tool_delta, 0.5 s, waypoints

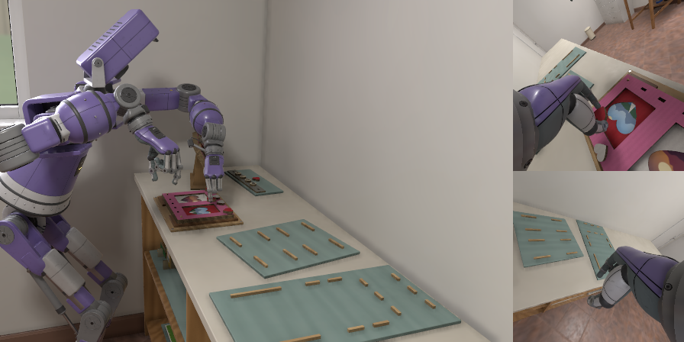R -223 409 1271, 0 100 0, 93 0 -37, 27, tips 15 18 125, 15 76 126, 6 43 74, -10 40 66. L -133 583 1630, 1 100 0, -12 0 99, 16, tips 16 -26 124, 15 -70 126, 6 -44 73, -10 -40 64. Base. Camera 661, 1 29 96, 100 -4 0

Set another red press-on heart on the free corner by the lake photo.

R501499500500500500501t500500500i500500500m499500500 L572448499500501540499t500499500i500501500m500500500r500500500 B500500500
